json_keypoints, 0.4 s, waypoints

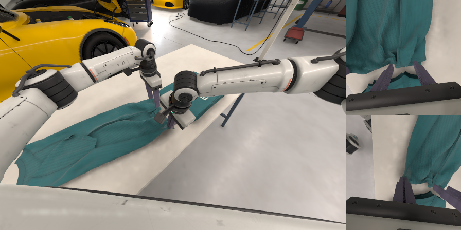R 428 45 72, 18 18 -97, 68 68 26, 2. L 580 153 64, 0 1 -100, 77 64 1, 66. Base. Head 6 52. Camera 145 7 504, 62 6 -78, 10 -100 0
{"right": {"points": [406.0, 23.4, 188.2, 420.0, 37.4, 69.3, 435.3, 52.7, 75.0]}, "left": {"points": [579.7, 152.1, 184.1, 613.2, 180.8, 64.4, 546.6, 125.5, 63.8]}, "base": [0.0, 0.0, 0.000], "head": [0.099, 0.901]}

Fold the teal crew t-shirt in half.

{"right": {"points": [405.1, 23.2, 188.2, 419.0, 36.6, 69.2, 435.7, 53.4, 75.5]}, "left": {"points": [580.2, 150.2, 181.3, 612.4, 178.7, 61.2, 546.6, 122.5, 61.4]}, "base": [0.0, 0.0, -0.001]}
